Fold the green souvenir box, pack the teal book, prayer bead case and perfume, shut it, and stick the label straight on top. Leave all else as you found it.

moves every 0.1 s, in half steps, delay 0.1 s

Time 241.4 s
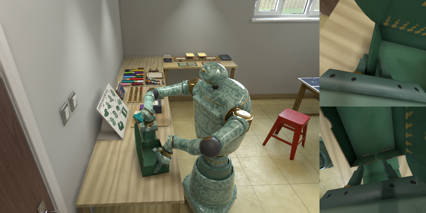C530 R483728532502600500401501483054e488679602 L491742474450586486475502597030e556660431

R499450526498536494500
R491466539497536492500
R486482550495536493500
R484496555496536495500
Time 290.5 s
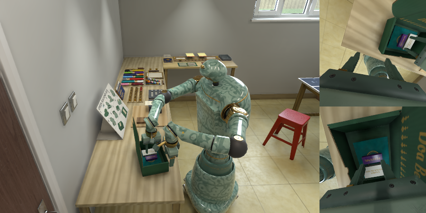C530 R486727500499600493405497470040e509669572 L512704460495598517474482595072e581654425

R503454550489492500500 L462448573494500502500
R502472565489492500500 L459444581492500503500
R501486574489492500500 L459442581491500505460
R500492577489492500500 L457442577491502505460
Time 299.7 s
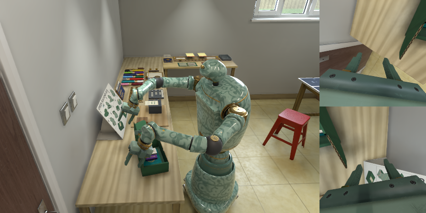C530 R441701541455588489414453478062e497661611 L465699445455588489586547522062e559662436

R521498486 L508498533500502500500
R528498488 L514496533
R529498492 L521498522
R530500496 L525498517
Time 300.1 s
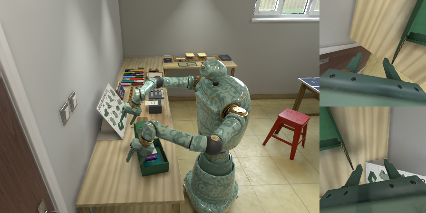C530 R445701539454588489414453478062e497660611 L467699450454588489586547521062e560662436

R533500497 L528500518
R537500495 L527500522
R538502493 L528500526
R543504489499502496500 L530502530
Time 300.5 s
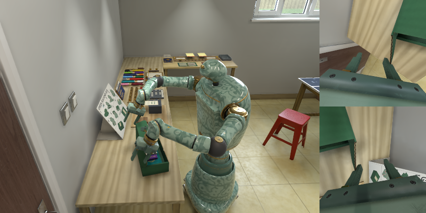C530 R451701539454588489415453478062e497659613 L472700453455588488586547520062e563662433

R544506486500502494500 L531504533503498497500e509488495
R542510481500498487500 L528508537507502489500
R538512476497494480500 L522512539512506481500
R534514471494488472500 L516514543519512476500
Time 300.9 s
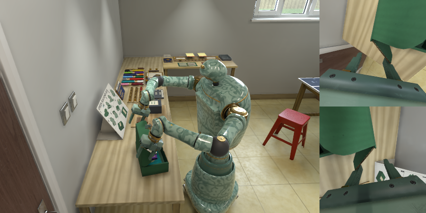C530 R460702536460591489412459476062e497658612 L479701459459591492589542520061e565660432

R530516466490482467500 L510514545524518477500
R524516461489478468500 L504514547526522478500
R521514458485478471500 L499514545525524480500
R515510459484478474500 L494510543526524484500
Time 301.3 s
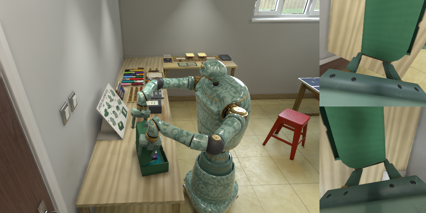C530 R465705530481596480409475467062e497662608 L480704467473596509596525514061e561661435

R511506464484478478500 L494506536526522489500
R507502478489486487500 L495502523517512494500
L499500509
hold
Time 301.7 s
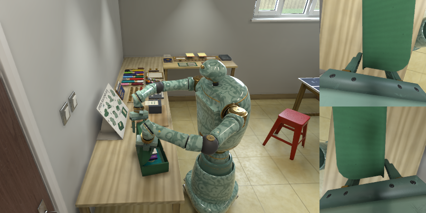C530 R467707523500595469411486456062e497667604 L479705474485595528599515503062e556664439

hold
R504500505498502505484 L506500498498500505485
R506502511496502508475 L511502496496500508476
R505504509498500507500 L509504495498500507500
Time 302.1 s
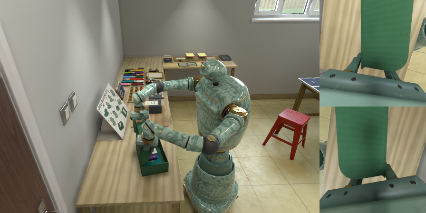C530 R468707524497595468411483457039e497667605 L479705474483595527598517503044e557664438

R502504506500500506496 L505504496499500504495
R508506506500500506500 L509506497500498506500
R516512509498500507500 L518510498497498510500
R525516510497500510500 L527514503495500510500
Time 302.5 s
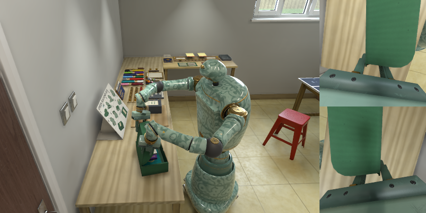C530 R469707525493594467413478457036e497668608 L481706474478594526597522503035e560665435

R529520509498500511500 L530516506498500511500
R531524508498500513500 L531520508498500511500
R532528506497500514500 L531524508497500514500
R530530506496500512500 L526526508497500514500
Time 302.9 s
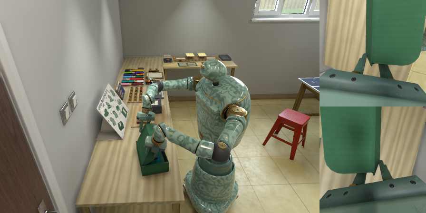C530 R475711527483592465415469458035e497671614 L487710475469592524595531502035e567668430

R525530506498498511500 L524528508498500511500
R523532505500498511500 L521528505497500510500
R520532503499500509500 L517528505497500510500
R514528503498500507500 L512524504499500509500
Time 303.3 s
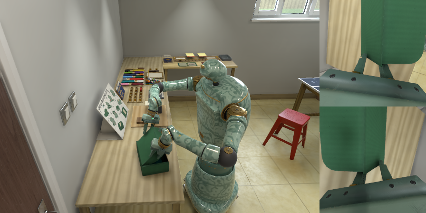C530 R480717528475589463419460458035e497675619 L492716476461589521592540501035e575671427

R510526503498500507500 L510520503498500507500
L505512502
R502510499
hold
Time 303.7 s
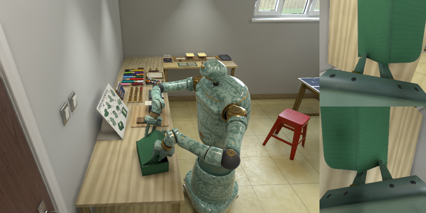C530 R481720529471587461421455459035e498678621 L494719476457588520590544501034e578674426

hold
L503496486
L508486476
L522460484496494489500
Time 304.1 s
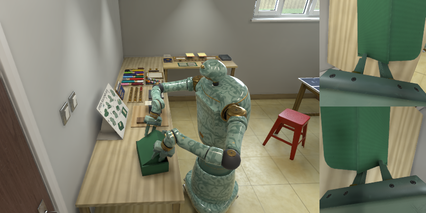C530 R481720529471587461421455459035e498678621 L495719475457588520590544501034e579674425

L534438505492488477500
L536430523490484472500
L531436540492484471540e449434525
L515458560491484469540
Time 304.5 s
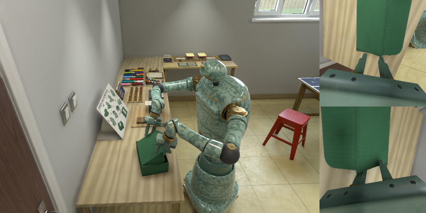C530 R481720528471588461421455459035e498678620 L501707476470594512595530507035e576666426

L501480578489484470532
L493496587489484470500
L491502586491484474500
L491518575494488479500
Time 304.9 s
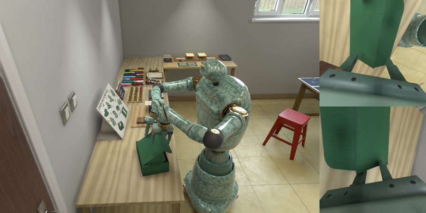C530 R481720528471588461420456459035e498678620 L502703490488599504598512516079e559654437

L494534561497492486500
L498540535
L500536513500500500497
L501528502
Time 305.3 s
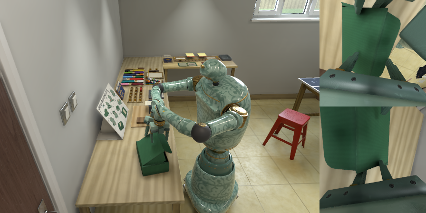C530 R481720528471588461420456459035e498678620 L500710503499600500597501523078e548654448

R499500504 L500520500499500503497
R498498518 L497512499497500514500
R494494532501504497494 L496510499494500525493
R494490530501516496500 L495508498494500530500
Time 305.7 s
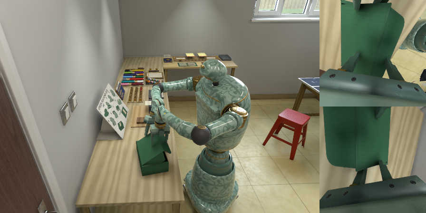C530 R481720531471588462420456459035e498678622 L499714503492600498597508522067e548656448

R495488521499530492500 L493508498494500532493
R495488515500536489500 L490508497494500532500
R497488514500538489500 L490506497494500530493
R497490516500538489500 L493504498492500526500
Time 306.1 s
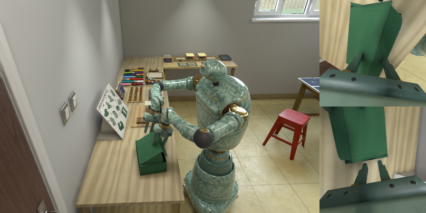C530 R480718535470590468411462477030e498675624 L498716502470595494593531521054e551659444

R497488516500538487500 L494502500494500524495
R499488515500538487500 L493500498496500518500
R501488515500538489500 L495502498497500514497
R502486512500538489500 L500508500498500513500
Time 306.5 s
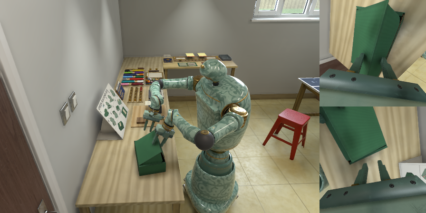C530 R479716539470592476405470503030e497670623 L496716502455589490587546520047e552661443

R502486512500538489500 L504512501497500514500
R504486511500538489500 L507518502495500517500
R507486513500538487500 L510520503496500518500
R508484512500538487500 L510522503497500516500
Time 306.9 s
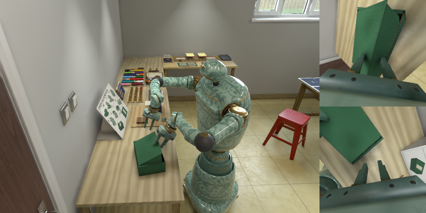C530 R480713541473595484407478530030e497664621 L497719502445583488581556518047e552663442

R508484510500538489500 L509524501498500507497
R507486508500538489500 L509524501503500490500
R509488507500536489500 L509522501506500475497
R509486507500536487500 L511524502507500461500
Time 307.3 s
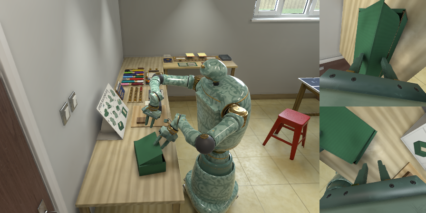C530 R482710543478597491418486555030e497658619 L498720502441580487578560518050e552666442

R507486508500538487500 L515526501510500456510
R506486506500538487500 L520530503510500452508
R506486506500536489500 L520530503510500452506
R504490505501530491500 L525540506510500452500
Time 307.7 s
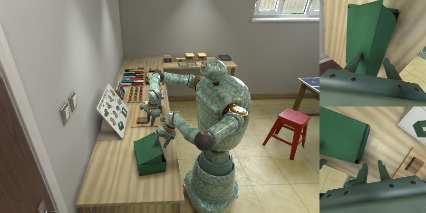C530 R484707545485599496435493575030e498652618 L500720503462592491590539520064e552662443

R503494503500520494500 L527550505509500454500
R500496500501510496500 L525558504508500463500
L522568503506500470500
R495502498 L497502497500500500500
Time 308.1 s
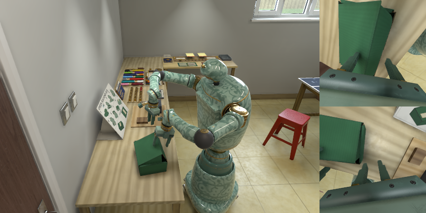C530 R485706546489599498445496583030e498649617 L501720503474597495594526521076e551660444

R495504498 L495502498499500498509
hold
hold
hold
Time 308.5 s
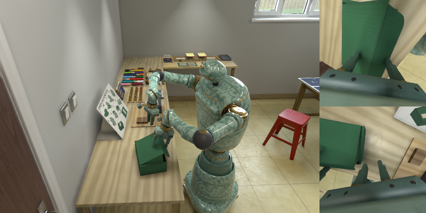C530 R484706545489599498445496583030e498649617 L500720503474596494594527521075e550660444

hold
R500502500500498500470
R497504497498492501500 L500500500501500497500
R494508494497484503500 L500498500
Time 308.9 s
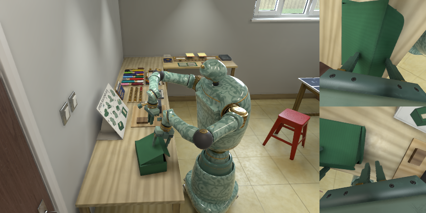C530 R485706545489599498444496582001e498649617 L500720503475597494594526521075e550660444

R490512491495474504500 L500496500502500495500
R488516490495466504500 L497494499502500495500
R485516488495462504500 L497494499502500493500
R485516488495462504500 L498494501502500493500
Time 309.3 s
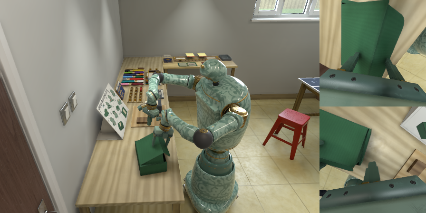C530 R482709543487599492428496569000e498654618 L500719503478598496595522522075e550659444

R486516486495464504500 L498494501502500493500
R486518486495464504500 L497494499501500496500
R487518488493464505500 L497494499501500496500
R485516488493464505500 L497494499502500493500
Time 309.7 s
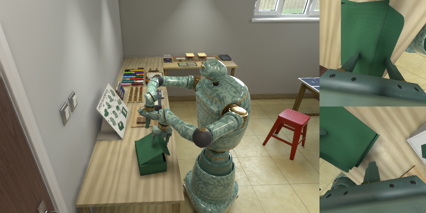C530 R479713540487598485412496547000e497661619 L499718503483598497596518522075e550658445

R487516488495464504500 L498494501502500493500
R486516486495462504500 L498494501502500493500
R486516486493462505500 L498494501
R487516488493464505500 L496494499501500496500
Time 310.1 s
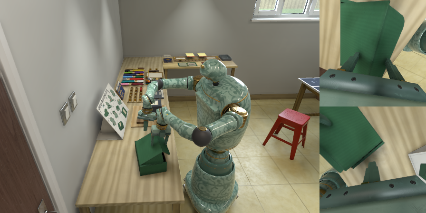C530 R475716538489597477403495522000e497668619 L499716503488599498597512522075e549658446

R489518487495464504500 L497494499502500493500
R491518486495464504500 L497494499502500493500
R493520487494464506500 L498494501502500495500
R498522488494464506500 L498494501501500496500
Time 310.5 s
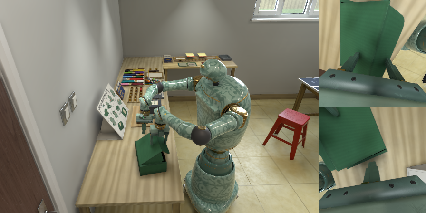C530 R473720535493595471400492496000e497674618 L498715502492600499597508522075e548657447

R500522487495462504500 L498494501500500494500
R502522487495462504500 L498494501502500493500
R504522488493464505500 L498494501
R505522490493466505500 L500496500501500497500
